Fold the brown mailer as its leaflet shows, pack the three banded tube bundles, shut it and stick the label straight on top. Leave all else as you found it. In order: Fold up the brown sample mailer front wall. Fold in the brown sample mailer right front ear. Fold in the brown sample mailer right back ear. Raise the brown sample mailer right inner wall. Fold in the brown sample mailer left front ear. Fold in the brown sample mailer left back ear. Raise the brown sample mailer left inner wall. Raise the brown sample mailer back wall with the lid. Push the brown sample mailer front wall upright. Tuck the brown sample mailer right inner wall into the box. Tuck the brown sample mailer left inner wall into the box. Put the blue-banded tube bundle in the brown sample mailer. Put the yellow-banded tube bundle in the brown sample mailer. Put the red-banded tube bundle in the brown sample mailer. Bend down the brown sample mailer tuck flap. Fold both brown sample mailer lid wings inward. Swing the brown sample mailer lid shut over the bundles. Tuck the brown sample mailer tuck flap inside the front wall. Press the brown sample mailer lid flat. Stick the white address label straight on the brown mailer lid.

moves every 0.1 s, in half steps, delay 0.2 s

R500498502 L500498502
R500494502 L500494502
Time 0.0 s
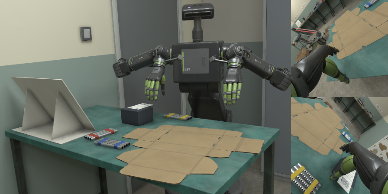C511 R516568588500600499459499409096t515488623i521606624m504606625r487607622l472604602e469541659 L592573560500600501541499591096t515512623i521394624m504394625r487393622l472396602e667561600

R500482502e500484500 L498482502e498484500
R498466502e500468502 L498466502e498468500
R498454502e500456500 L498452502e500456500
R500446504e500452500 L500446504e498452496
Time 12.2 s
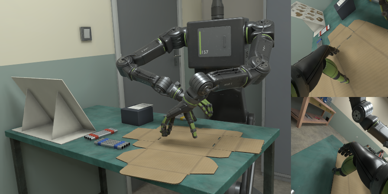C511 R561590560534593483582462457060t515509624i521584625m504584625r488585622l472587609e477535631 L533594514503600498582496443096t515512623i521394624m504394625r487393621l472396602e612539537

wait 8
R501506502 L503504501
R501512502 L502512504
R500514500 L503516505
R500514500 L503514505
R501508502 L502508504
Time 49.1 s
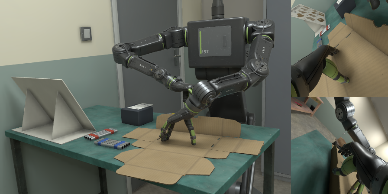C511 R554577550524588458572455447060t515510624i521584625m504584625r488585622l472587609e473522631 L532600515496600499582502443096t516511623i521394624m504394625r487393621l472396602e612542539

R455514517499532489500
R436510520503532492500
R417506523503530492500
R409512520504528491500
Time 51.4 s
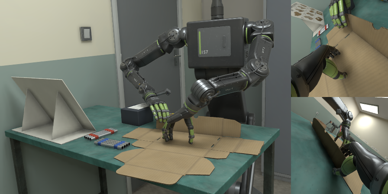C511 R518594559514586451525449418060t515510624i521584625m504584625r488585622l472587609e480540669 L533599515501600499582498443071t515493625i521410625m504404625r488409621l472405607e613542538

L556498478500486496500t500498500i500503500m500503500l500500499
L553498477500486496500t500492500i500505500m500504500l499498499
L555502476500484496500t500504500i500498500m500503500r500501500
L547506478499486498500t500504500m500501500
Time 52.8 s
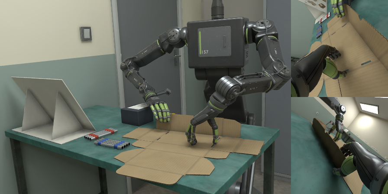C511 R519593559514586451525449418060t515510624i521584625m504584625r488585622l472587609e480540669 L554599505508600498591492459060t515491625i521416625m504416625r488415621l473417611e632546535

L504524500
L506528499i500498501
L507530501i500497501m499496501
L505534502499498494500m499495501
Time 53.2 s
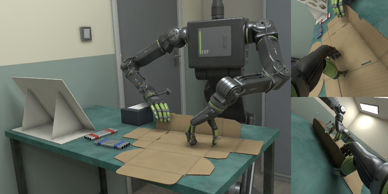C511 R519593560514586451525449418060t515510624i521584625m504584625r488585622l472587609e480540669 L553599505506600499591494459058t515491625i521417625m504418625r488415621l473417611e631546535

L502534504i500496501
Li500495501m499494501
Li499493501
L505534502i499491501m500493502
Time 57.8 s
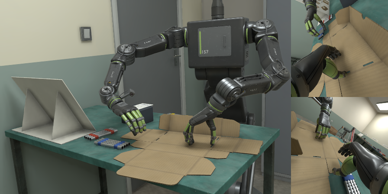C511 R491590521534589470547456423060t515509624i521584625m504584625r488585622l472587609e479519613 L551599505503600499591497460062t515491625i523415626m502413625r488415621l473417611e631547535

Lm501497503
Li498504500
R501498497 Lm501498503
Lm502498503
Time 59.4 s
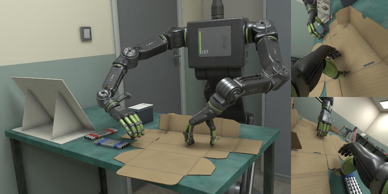C511 R489593520535590473549458424060t515509624i521584625m504584625r488585622l472587609e483523608 L551599505502600499592497460061t515491625i521418626m504413626r488415621l473417611e631547535

R499498494
Lm502505502
R502500499
Li499497500m502506502
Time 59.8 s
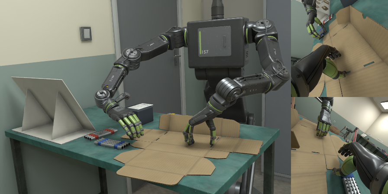C511 R489593519536589473550458425060t515509624i521584625m504584625r488585622l472587609e486525605 L551599505502600499592498460061t515491625i521418626m504413626r488415621l473417611e631547535

R502498499
Li499496499
R502502499 Lm502507501
R502508499 Li500496499
R502510499 Li500498500m501507502
R502508499 Lm501507502
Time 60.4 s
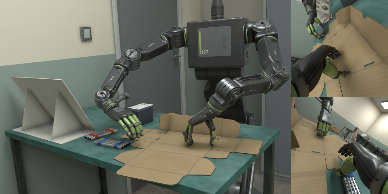C511 R488594519536590473550458425060t515509624i521584625m504584625r488585622l472587609e486525605 L551599505502600499592497460062t515491625i520415625m504414625r488415621l473417611e631547535

R504508498 L521538505i501498501
R504508498 Lm501508502
R503498501 Li501499501
Rt499499501
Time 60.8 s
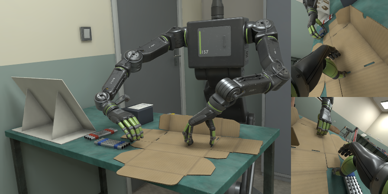C511 R488595519536589473550457425059t516510624i521584625m504584625r488585622l472587609e488527604 L551599505502600499592497460062t515491625i520415625m504414625r488415621l473417611e631547535

Lm501509502
Li502499500
L521540505m501509501
hold
R504500498 Lm501509501
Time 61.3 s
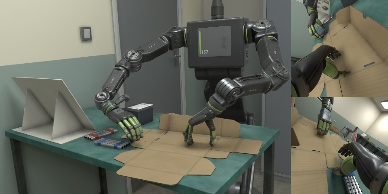C511 R488595519536590473550458424060t515509625i521584625m504584625r488585622l472587609e488527604 L551599505502600499592498460061t515491625i521415625m504414625r488415621l473417611e631547535

R507498496
R512498496t499499499
R512498496 Lm501510502
R511498494 Li501499501
R512498494
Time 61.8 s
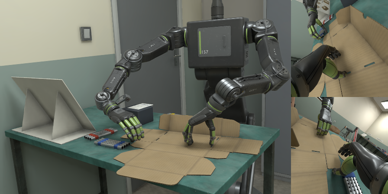C511 R489595518536590474550458424060t515509625i521584625m504584625r488585622l472587609e487526604 L550599505502600499592498460061t515491625i521415625m504415625r488415621l473417611e631547535

R512498494 Li501499500m501510501
R512498494t501501501 Li501499500
R514498493
R502498499
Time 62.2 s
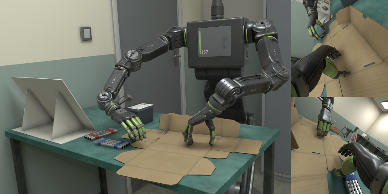C511 R491595517536590473550458425061t514508624i521584625m504584625r488585622l472587609e488526604 L550599505502600499592498460061t515491625i521416626m504415626r488415621l473417611e631547535

R499502503t502505501
Rt502505500
hold
Rt501504500
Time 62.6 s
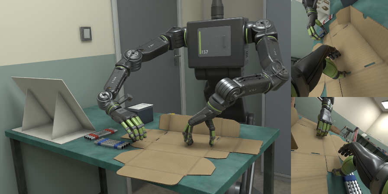C511 R491595517535590474550458424062t515508625i521584625m504584625r488585622l472587609e488526604 L550599505502600499592498460060t515491625i521416625m504416625r488415621l473416611e631547535

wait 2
R509500500499498498500 Lm501509500
R512502498t502504500
R511500499500500496500
R509496500499500494500t503505500 Li501499500
R508486498495500491500t504506500 Lm500506501
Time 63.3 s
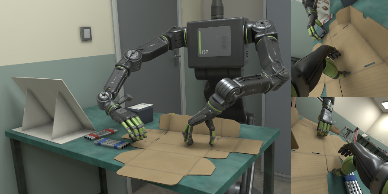C511 R491595517536590474551458425061t514508624i521584625m504584625r488585622l472587609e488526604 L551599505502600499592498460060t515491625i521415625m505417625r488415621l473416611e631547535

R506474499494500488500 Lm500505501
R511464499492500484500t505508500 Li501500501m500504501
R515456494492500484500t506508500
R524454490493500486500t507509500 Lm499503501
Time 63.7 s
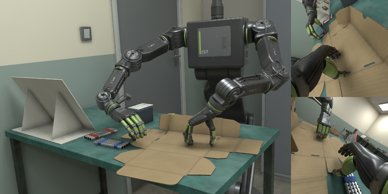C511 R492592517541587472548453426063t512507624i521584625m504584625r488585622l472587609e487526604 L551599505502600499592497460059t515491625i521415625m505419625r488415621l473416611e631547535

R531460486494500489500t507510500 Lm499502501
R538466482495500491500t508511500 Li502501501
R545474479 Lm500501501l499497499
R557486475504500503500t506509500
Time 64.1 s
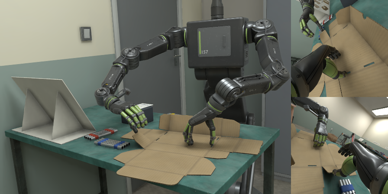C511 R494582516548582467544446429063t513506624i521584625m504584625r488585622l472587609e484523607 L551599505503600499592497460060t515491625i520415625m504418625r488415621l473416611e631547535

R566494470509500513500t504502500 Lm500501501
R565506469512500523500t502497501 Li502503500m499501501
R557516471515500528500t500494501 Lm499501501
R550528474517500532500t498493501 Li503504501
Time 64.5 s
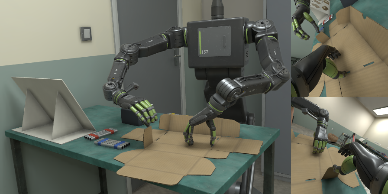C511 R505578510545584470546449427050t519519624i521584625m504584625r488585622l472587609e484518605 L551599505502600500592498460061t515491625i520414625m504417625r488415621l473417611e631547535

R543538475517500532500t497493501 Li503504501m499500502
R535538480514500527500t497494500 Li503504501
R524532485509500518500t497495500 Li503505501
R514520493 Lm499499502
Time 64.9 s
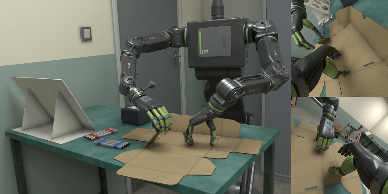C511 R515585505525595481555470422057t518513625i521584625m504584625r488585622l472587609e490510596 L551599505502600500592498460061t515491625i520414625m504417625r488415621l473417611e631547535

Li503506501
R500500500t499499500
Li503506500m499498501
Rt499500499 Li503506500
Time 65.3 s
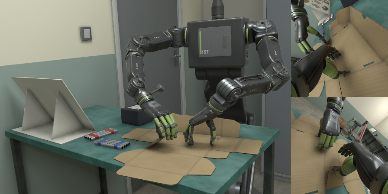C511 R518589503517597485557478421061t516508625i521584625m504584625r488585622l472587609e495510592 L551599505502600500592498460061t515491625i521414626m504417625r488415621l473417611e631547535

Li503507500m498497501
hold
R500500500t499501500 Lm498497502
Li503508501m499496502
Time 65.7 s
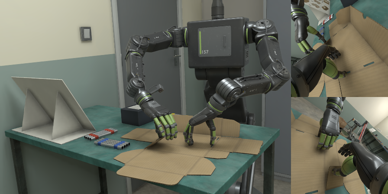C511 R518589503517597485557478421062t515508624i521584625m504584625r488585622l472587609e495510592 L551599505502600500592498460061t515491625i521414625m504417625r488415621l473417611e631547535

Rt499502500
Rt500502500 Li503509501
Li502509500m499496502
R497494504501500502500
R485478510 Li502510500m499495502
R466464518501500502500t500501501
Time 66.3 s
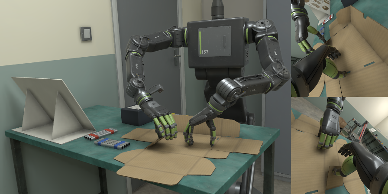C511 R518589503517597485557478421061t514508624i521584625m504584625r488585622l472587609e495510592 L551599505502600500592498460061t515491625i522414626m504417625r488415621l473417611e631547535

R449466529501500502500t501501501
R437468535t501500500 Li501508500m500495502
R435462536e461482543 Li500509500
R445468542495502498500e453494556 Lm500494502
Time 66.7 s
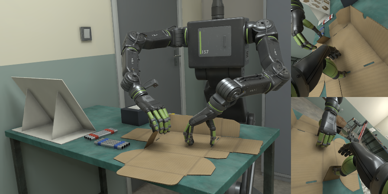C511 R511584507516598486558479421060t514510625i521584625m504584625r488585622l472587609e490505596 L551599505502600499592498460060t515491625i522416625m503417625r488415621l473417611e631547535

R462498565485506492500e440516592 Lm501494502
R475524587476508488500
R481532598470510486500
R479530594471506488500 Li499509500m501493502
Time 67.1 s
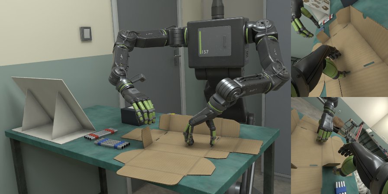C511 R499579517517596480555473421060t515510624i521584625m504584625r488585622l472587609e479503610 L551599505502600499592498460060t515491625i522416625m503417625r488415621l473416611e631547535

R471536587482496491500
R467534576494484492500
R464518569504476491500 Lm502493502
R463506564511472492500 Li500508500
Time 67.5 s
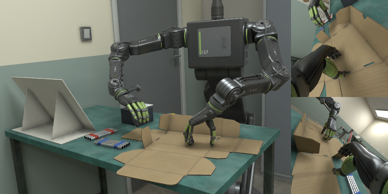C511 R493586538524589461550454427060t515509624i521584625m504584625r488585622l472587609e471517636 L551599505503600499592497460060t515491625i522416625m503416625r488415621l473416611e631547535

R470508551511476492500
R478518536509482495500 Lm501496502
R490524519505488497500
R497522506 Lm500497502
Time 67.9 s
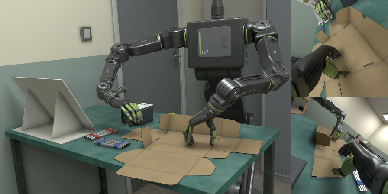C511 R486589552536589471560454435060t515509624i521584625m504584625r488585622l472587609e470518639 L551599505502600499592498460061t515491625i521416625m505414625r488415621l473416611e631547535

R500512500
R502502499503500501500
Lm500498503
Li500507501
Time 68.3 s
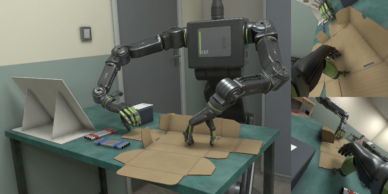C511 R484594555539589475563455437060t515509624i521584625m504584625r488585622l472587609e471521637 L551599505502600499592498460061t515491625i521416625m505414625r488415621l473416611e631547535

Ll500497499
Lm500498502
R501498497 Lm500498502
Li500506500
R503498496 Lm500499502
hold
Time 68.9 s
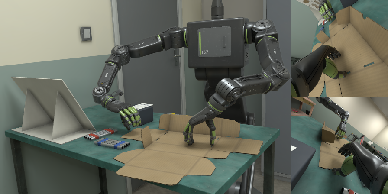C511 R484593555538589475563455436060t515509624i521584625m504584625r488585622l472587609e471520636 L551599505502600499592498460061t515491625i521417626m504414626r488415621l474416611e631547535

Li500505500
hold
L515526503i500505499m500500501
L513508504
L516494514i500503499m500501501
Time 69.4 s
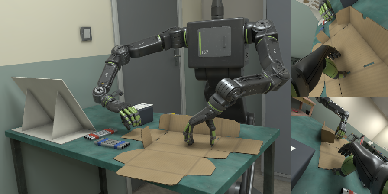C511 R485593555538589475563455436060t515509624i521584625m504584625r488585622l472587609e471520636 L551599505502600499592498460061t515491625i521417626m504414626r488415621l474416611e631547535

L522484529i500497500
L530488545i500495501m500503501
L535498554i500495500m500501499
L530514545i500497500
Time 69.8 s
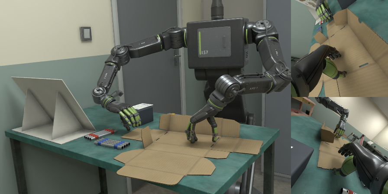C511 R484594554538589476563456436060t515509624i521584625m504584625r488585622l472587609e471520636 L554597509508600499591493460059t515491625i521420625m504414626r488415621l474416611e634548535

L521522527
L509516513
L508514507
hold
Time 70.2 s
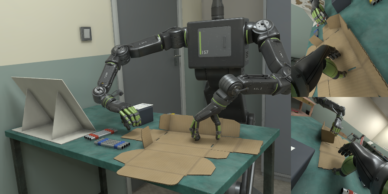C511 R484593555538589476563455436060t515509624i521584625m504584625r488585622l472587609e471520637 L559599517507600498591493460060t515491625i520416625m503416625r488415621l474416611e643552537

Li502499501m501499501
hold
L507518505
L507524505i502499500m501498500
L507528505i502499500
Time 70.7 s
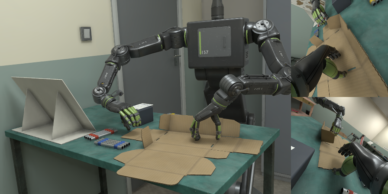C511 R484593555538589476563455436060t515509624i521584625m504584625r488585622l472587609e471520636 L559599517506600498592494460060t515491625i520416626m504416625r488415621l474416611e644552538

L509530504
L509532504i502498501
L509534504m500497501
L508534507i502497501m500496501
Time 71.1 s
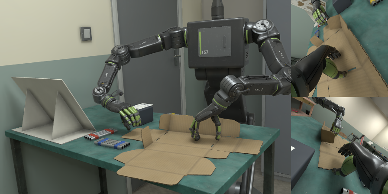C511 R485593555538589476563455436060t515509624i521584625m504584625r488585622l472587609e471520636 L559599517505600499592495460059t515491625i521417625m505417625r488415621l474416611e644553538

L505534509
Li502495501m500496502
Lm500495502l499497499
Li502492501m499494502
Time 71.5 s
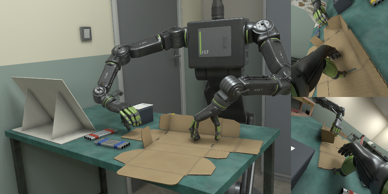C511 R485593555538589476563455436060t515509624i521584625m504584625r488585622l472587609e471520636 L558599517504600499592496460057t515491625i521420625m505418625r488415621l474416611e643553538

Li502491501
Li502490501
R500502500 L508536507i503489501m499493502
R500506500 L508536507i503488501m499493502
R500510500 Li503487501m499492502
R500510500
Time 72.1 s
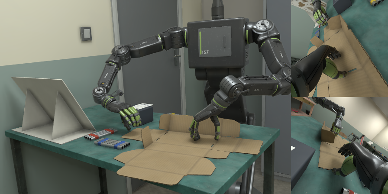C511 R485594555538589476563456436060t515509624i521584625m504584625r488585622l472587609e471521636 L558599517504600499592496460057t515491625i521420625m505418625r488415621l473417611e643553538

R502510499 Li503486501m498492502
R500500500 Li503485500
Lm498492501
Li503484499
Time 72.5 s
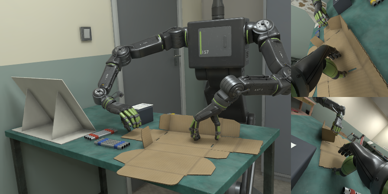C511 R485595555538589476563456436059t515510624i521584625m504584625r488585622l472587609e472522635 L558599517504600499592496460058t515491625i521419626m504416626r488415621l473417611e643553538

hold
Li503483499m499494501
hold
Rt499499500 Li503482498m499495501
R503498496
R504498495 L505536509i503482498m499496501
R507498496
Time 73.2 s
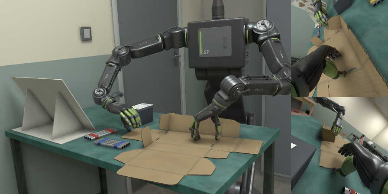C511 R485595555538589476563456436059t515510624i521584625m504584625r488585622l472587609e472522636 L558599517504600499592496460060t515491625i521418626m504414625r488415621l473417611e643553538

R509500495 Li501486499
R510500493 Li500488499m500496502
R510500493 Li500490500
R511500494t501501500 Li499493500
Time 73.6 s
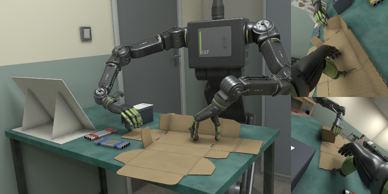C511 R486595554538589476563456436060t515509624i521584625m504584625r488585622l472587609e472521636 L558599517504600499592496460063t515491625i523411625m503415624r488415621l473416611e643553538

R512500494 Li499495500m501495503
R498502501t502504501 Li499497500
Rt502506501 Li499499500
Rt502505501 Li498500500
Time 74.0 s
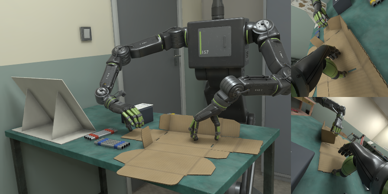C511 R488594553538589476563456436064t514505624i521584625m504584625r488585622l472587609e472521635 L558599517503600499592497460064t515491625i522408625m503416625r488415621l473416611e643553538

Li498501500m502494503
Li498502500m502493503
Li498503500
R505502497 Li497504501m502491503
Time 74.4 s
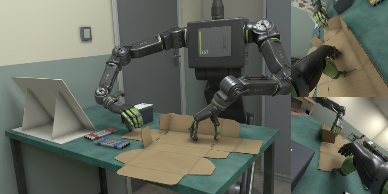C511 R487595554538589476563456436060t515509625i521584625m504584625r488585622l472587609e472521635 L558599517503600499592497460063t515491625i522409625m503417625r488415621l473416611e643553538

R508504494t502503500 Li497505501m503491503
R511504492499500498500t502503499 Li497506501m503490503
R512500494498500496500 Li498506500m502490502
R511494494497500495500 Li499507500m502490502
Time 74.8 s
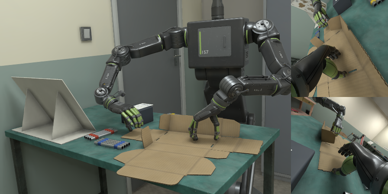C511 R487595554538589476563456436061t515508625i521584625m504584625r488585622l472587609e472521635 L557599517503600499592497460062t515491625i521411626m504418625r488415621l473416611e643553538

R507482496495500491500t502507500 Ll499497499
R509468495494500488500t502509500 Li500507500m501490502
R512458494493500486500t503511501 Li499508500
R519454488493500486500t503512501 Lm500490502
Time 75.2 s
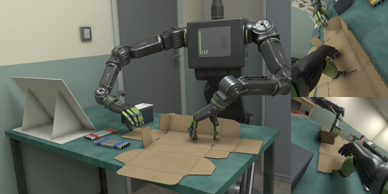C511 R488593553540588474562453437065t514504624i521584625m504584625r488585622l472587609e472521636 L557599518503600499591497460062t515491625i520412625m505417625r488415621l473416611e643553538

R527454483494500488500t504514500 Li500509500m500489502
R534460482t504517500 Li500510500
R535472482497498495500t504519500
R532486483t504520500 L514536502i500511500m500488502
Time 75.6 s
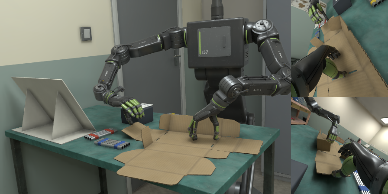C511 R489584552547583470558446439068t514501624i521584625m504584625r488585622l472587609e471519638 L557599518503600499592497460061t515491625i520413625m505417625r488415621l473416611e643553538

R524498490t504520500
Rt503518499 Li501512500m500488502
Rt501509499 L513538500m500488502
Rt499500500 Li501513500
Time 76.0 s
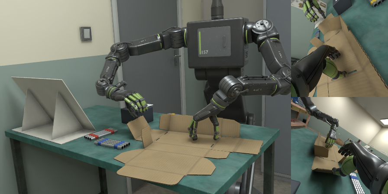C511 R493578550548583471558445440054t517515624i521584625m504584625r488585622l472587609e470517638 L557599518503600499592497460061t515491625i520413625m504417625r488415621l473416611e643553538

Rt497494502
Rt496490502 Li501514500
Rt496488502 Lm499488503
R494506501t495486501
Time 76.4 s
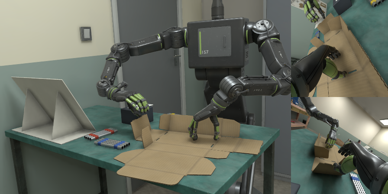C511 R495578550549582470557444440044t519525623i521584625m504584625r488585622l472587609e470517638 L557599518503600499592497460061t515491625i520413625m505416625r488415621l473416611e643553538

R476502510t495485501 Li501514500
R462512518500500500500t496488500 Li501514499
R453530522501502502500t499496500 Lm498486502
R466548518502502504500t501501500 Li501512499
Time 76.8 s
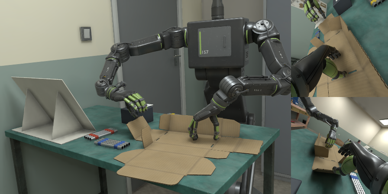C511 R492578551549582470557444440058t515511625i521584625m504584625r488585622l472587609e470517639 L557599518503600499592497460060t515491625i521416625m505417625r488415621l473416611e643553538

R488560506502500504500 Li500506500
R520552490 Li500503501
R547532473499500498500 Li500501501
R563512465 Li500500501
